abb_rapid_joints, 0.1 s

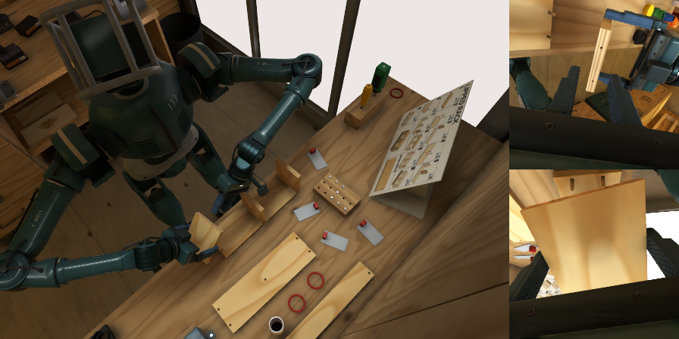R joints 89 62 -106 122 -72 43 127, 367 -114 154, -1 64 -77, -99 -13 -9, 110. L joints 94 42 -99 123 -81 39 -104, 364 -16 229, 1 -70 -71, 1 -71 70, 34. Torso joints 442. Base. Camera 766 -147 1147, -40 28 -87, 68 73 -8
T_ROB_R: MoveAbsJ [89.0,61.8,-106.0,121.8,-71.7,43.5,127.1], vmax, fine, tool0;
T_ROB_R: g_MoveTo 109.7;
T_ROB_L: MoveAbsJ [94.2,41.8,-98.9,122.7,-81.3,39.0,-103.6], vmax, fine, tool0;
T_ROB_L: g_MoveTo 34.1;
Set_torso [442.4];
Set_base [0.0,0.0,0.0];

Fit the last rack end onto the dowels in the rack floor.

T_ROB_R: MoveAbsJ [88.5,61.1,-105.7,123.5,-71.8,39.2,135.0], vmax, fine, tool0;
T_ROB_R: g_MoveTo 100.0;
T_ROB_L: MoveAbsJ [94.2,41.8,-98.8,122.6,-81.0,39.2,-104.0], vmax, fine, tool0;
Set_base [0.0,0.1,0.0];
